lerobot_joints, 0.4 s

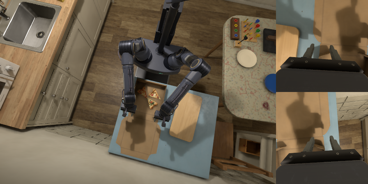R joints -22 39 -12 77 -23 46 22, 637 -136 936, 43 0 -90, -1 -100 0, 53. L joints -15 40 3 76 -35 50 30, 634 113 934, 42 -1 -91, -1 -100 0, 54. Torso joints 420. Base. Camera 647 -54 1969, -19 -5 -98, -24 97 0
{"right_j1.pos": -21.6, "right_j2.pos": 38.6, "right_j3.pos": -12.4, "right_j4.pos": 76.6, "right_j5.pos": -22.5, "right_j6.pos": 45.7, "right_j7.pos": 22.1, "right_grip.pos": 48, "left_j1.pos": -14.6, "left_j2.pos": 39.5, "left_j3.pos": 2.5, "left_j4.pos": 75.8, "left_j5.pos": -34.8, "left_j6.pos": 49.5, "left_j7.pos": 30.4, "left_grip.pos": 49, "t1.pos": 419.7, "forward.pos": 0.0, "left.pos": 0.0, "turn_left.pos": 0.0}

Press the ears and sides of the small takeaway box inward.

{"right_j1.pos": -21.4, "right_j2.pos": 38.9, "right_j3.pos": -12.2, "right_j4.pos": 76.1, "right_j5.pos": -22.3, "right_j6.pos": 46.0, "right_j7.pos": 21.6, "right_grip.pos": 48, "left_j1.pos": -14.6, "left_j2.pos": 39.9, "left_j3.pos": 2.3, "left_j4.pos": 75.2, "left_j5.pos": -34.8, "left_j6.pos": 49.7, "left_j7.pos": 30.6, "left_grip.pos": 49, "t1.pos": 419.7, "forward.pos": 0.0, "left.pos": 0.0, "turn_left.pos": 0.0}
